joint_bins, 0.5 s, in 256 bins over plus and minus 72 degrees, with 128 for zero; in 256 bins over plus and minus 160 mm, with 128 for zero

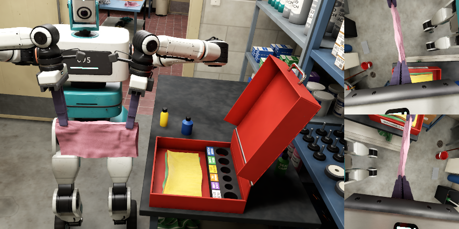R joints 113 25 -85 104 -73 91 -6, 414 -35 247, 15 13 -98, 99 -7 14, 2. L joints 116 49 -89 109 -69 91 -31, 427 167 246, 13 -16 -98, -99 7 -14, 2. Torso joints 325. Base. Camera 1255 151 780, -85 15 -51, 12 99 9

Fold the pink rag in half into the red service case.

128 128 128 128 128 128 128 3 128 128 128 128 128 128 128 4 128 128 128 156
